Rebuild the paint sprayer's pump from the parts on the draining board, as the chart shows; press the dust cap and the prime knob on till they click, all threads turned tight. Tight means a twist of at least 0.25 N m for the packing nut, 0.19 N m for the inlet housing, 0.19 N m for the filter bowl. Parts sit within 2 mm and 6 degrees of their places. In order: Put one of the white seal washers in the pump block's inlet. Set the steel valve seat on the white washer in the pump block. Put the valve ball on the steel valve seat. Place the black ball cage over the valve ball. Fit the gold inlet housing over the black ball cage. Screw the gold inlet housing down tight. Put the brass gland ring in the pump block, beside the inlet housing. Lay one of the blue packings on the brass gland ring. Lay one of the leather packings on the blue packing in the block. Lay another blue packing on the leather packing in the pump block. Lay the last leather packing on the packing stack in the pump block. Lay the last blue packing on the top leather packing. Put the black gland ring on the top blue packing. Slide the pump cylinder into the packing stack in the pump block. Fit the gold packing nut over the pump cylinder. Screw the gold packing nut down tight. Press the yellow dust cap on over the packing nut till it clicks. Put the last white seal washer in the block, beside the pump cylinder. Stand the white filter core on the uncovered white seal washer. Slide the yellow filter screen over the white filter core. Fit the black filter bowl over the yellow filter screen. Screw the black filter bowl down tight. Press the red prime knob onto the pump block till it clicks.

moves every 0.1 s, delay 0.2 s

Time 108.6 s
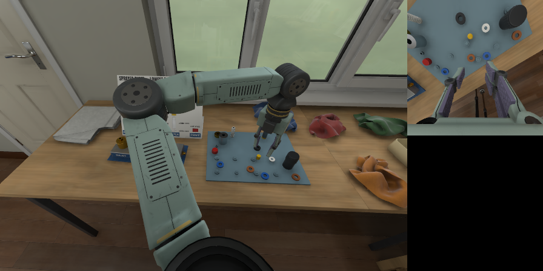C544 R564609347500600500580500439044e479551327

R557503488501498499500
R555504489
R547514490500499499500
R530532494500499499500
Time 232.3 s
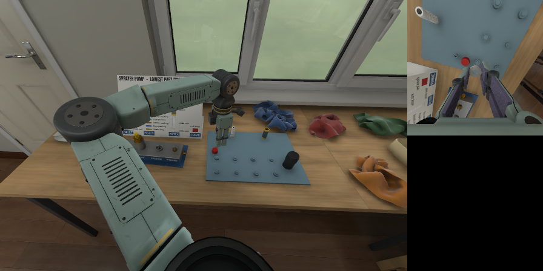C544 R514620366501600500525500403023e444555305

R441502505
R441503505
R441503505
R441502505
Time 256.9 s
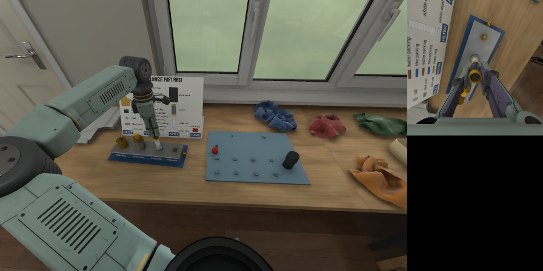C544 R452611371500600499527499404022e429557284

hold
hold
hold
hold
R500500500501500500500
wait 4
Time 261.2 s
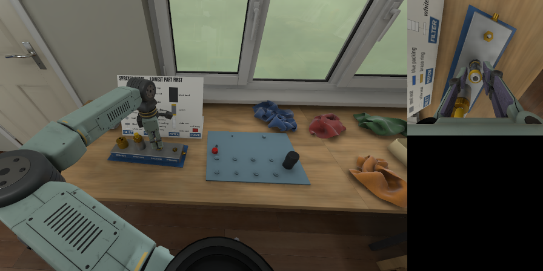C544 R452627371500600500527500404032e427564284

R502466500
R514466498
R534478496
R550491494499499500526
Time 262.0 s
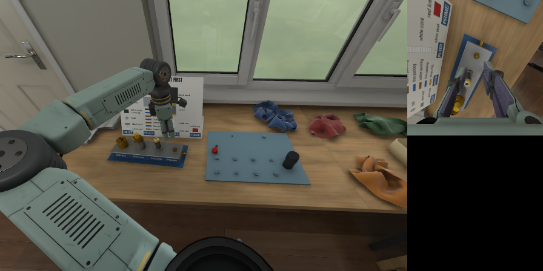C544 R473612369499600500529500404042e432555289

R557501493500490499500
R557501493500487500500
R558501493500485499500e521497526
R557501493500483499500e522504528
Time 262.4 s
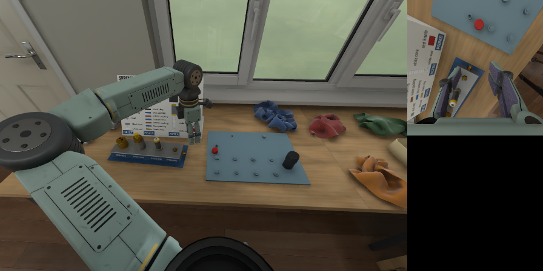C544 R497613366500600500541501409058e440551298

R557501492500481499500e525502528
R556501493500481500500
R556501493500481500500e532500528
R556501493500481499500e533508529
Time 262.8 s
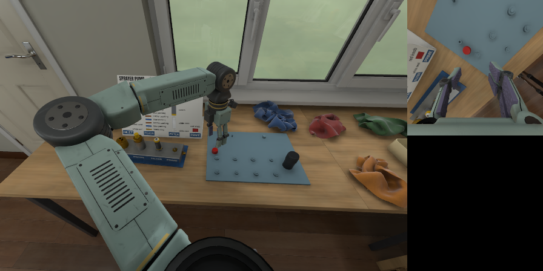C544 R521613363500600500563501422058e450551310

R558501493500481499500e536506528
R558501493500483499500
R558501492500485500500
R556501493500488500500
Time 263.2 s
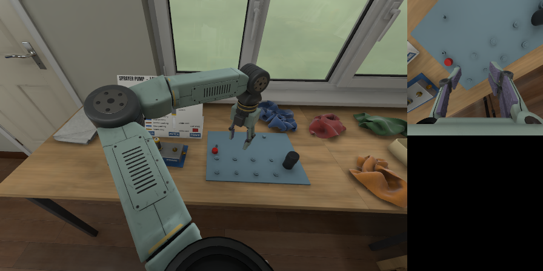C544 R544614360500600500581500441058e466552321

R557501493500491499500
R556501493500493499500
R557501493500495499500
R556502493
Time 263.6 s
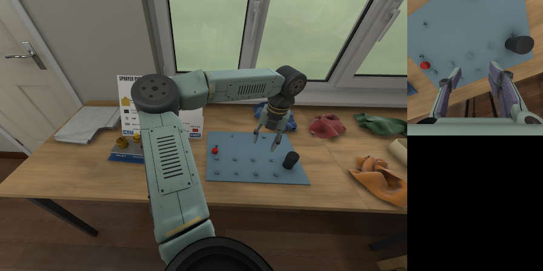C544 R568614357500600500589500455058e485551329

R553504494501499500500
R542508495
R525514497
R510514499
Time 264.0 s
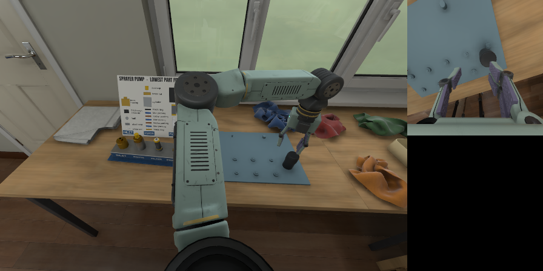C544 R591615355499600500591501459058e505552332

R502508500
R500502500
hold
hold
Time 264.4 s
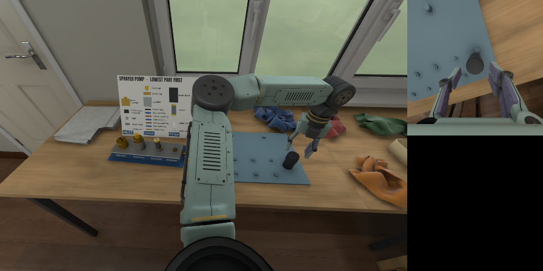C544 R595620354499600500591501459058e507554333

hold
R500506500
R500512500
R500518500
R500520500
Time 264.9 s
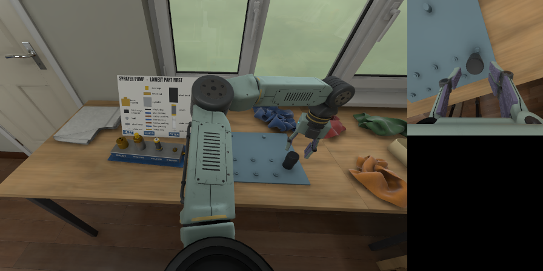C544 R595621354500600500591501459058e507555333

R499520500
R500517500500500499475
R500511500
R499505500500500500500
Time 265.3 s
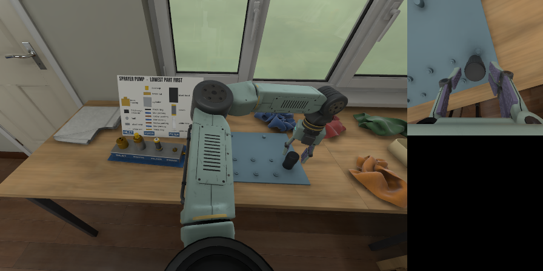C544 R595629354500600500591500459058e507559334

hold
hold
hold
R500492500
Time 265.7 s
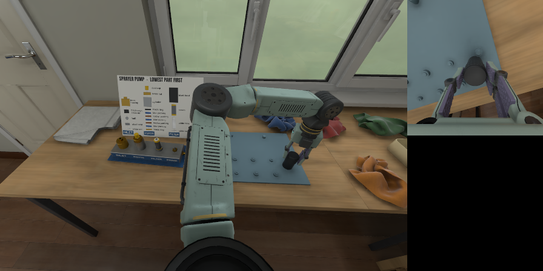C544 R595631354500600500591500459044e507559335

R498482500500499500500
R488473502500494500500
R475471503500488500500
R461478505500484500500
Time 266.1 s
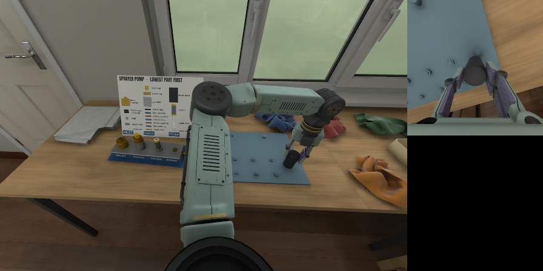C544 R594627354500600500592500460044e505556334

R450486506499483500500e455491491
R446491507499483500500e451506493
R444492507499482501500e450506490
R444492507499482501500e453499485
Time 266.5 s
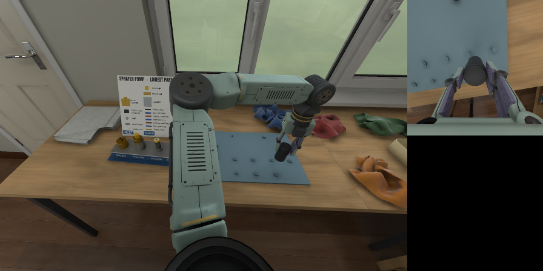C544 R577618356501600501598500481044e487552330

R444491507500481501500e456493481
R445491507500481501500e458492478
R444491507499480501500e458501479
R444492507499480500500e460510480
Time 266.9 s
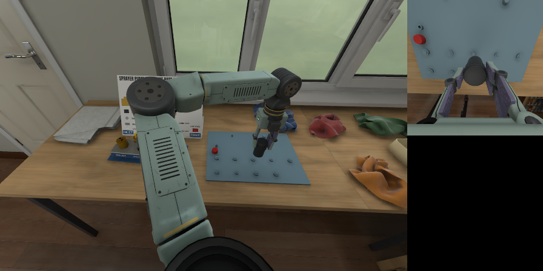C544 R555615359500600501600500507044e469551323

R445492507500480500500e461508477
R446492507500480500500
R446491507500480501500
R445491507499480501500
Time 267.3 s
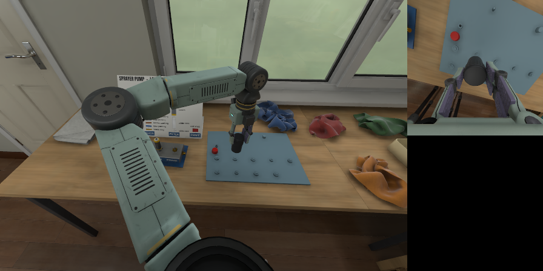C544 R532611362500600500594499535044e452553313

R445491507499480500500
R445491507500480500500
R445492507500481501500
R445492507500481501500
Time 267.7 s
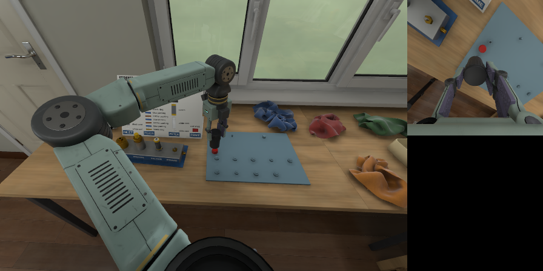C544 R509608364501600500580500560044e442551301

R446492507500481501500
R446491507500482500500
R444491507500482500500
R446492507500483500500e490501484
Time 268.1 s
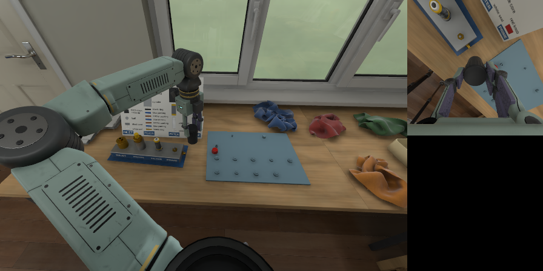C544 R486604367500600500560500580044e435549291

R446492507500484501500e492501487
R448495506500484501500
R454500505500485501500
R470509504500491501500
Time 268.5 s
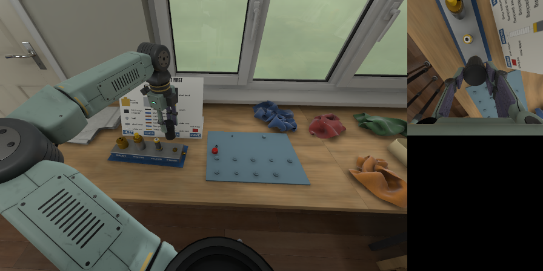C544 R463601370501600500539500592044e432550285

R486515502
R497512501
hold
hold
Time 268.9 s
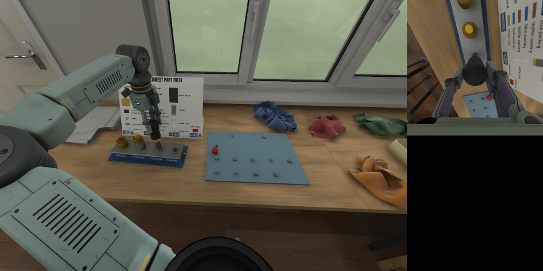C544 R452605371500600499529501596044e431552284

hold
R500500500500499500500
hold
hold
R500506500
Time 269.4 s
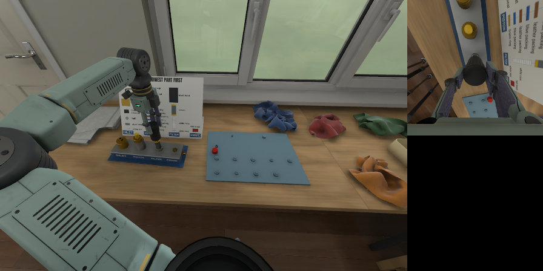C544 R453605371500600500528500596044e431552284

R500512500
R500517500
R500518500
R500518500
